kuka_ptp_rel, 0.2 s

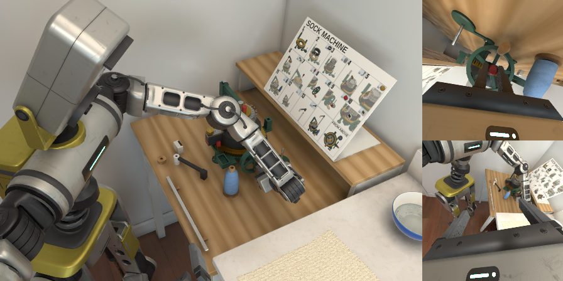R joints 108 69 -88 90 -20 99 -107, 356 -239 468, -34 81 -48, 66 57 49, 110. L joints 76 20 -124 47 78 -108 -10, 448 382 86, -46 75 -48, -74 -62 -26, 21. Torso joints 479. Base. Camera 503 -518 1061, -18 70 -69, 97 25 0

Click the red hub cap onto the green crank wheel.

L: PTP_REL {A1 0.34, A2 1.26, A3 -0.03, A4 1.79, A5 -0.19, A6 0.10, A7 0.64}
L: GRIP(0.0)
